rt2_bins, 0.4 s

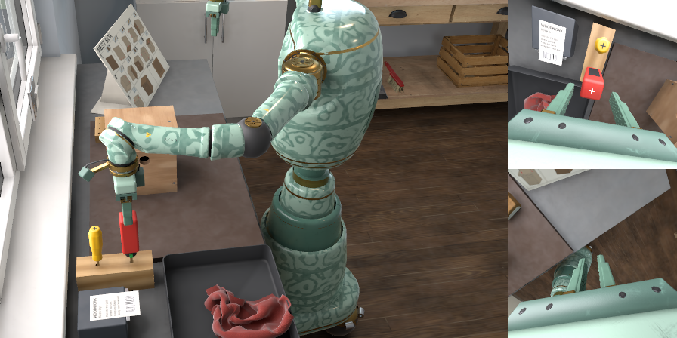R 419 -342 285, 1 1 -100, 0 -100 -1, 20. L 414 632 245, 0 0 -100, 40 -92 0, 66. Base. Camera -21 1696 1215, 10 -80 -59, -98 -17 6

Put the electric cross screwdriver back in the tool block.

0 128 128 128 128 128 128 208 128 128 132 128 128 128 102 128 128 128
